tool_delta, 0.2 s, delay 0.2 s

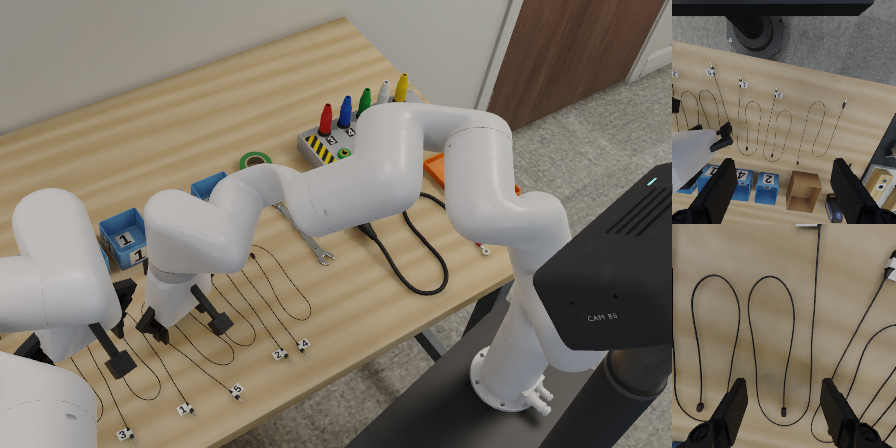R -126 1156 709, 0 100 0, -63 0 -77, 72. L -221 962 536, 0 100 0, -70 0 -71, 89. Camera 1193, 9 78 62, 99 -11 0

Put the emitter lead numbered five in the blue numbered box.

R500500520500500500500 L500500500
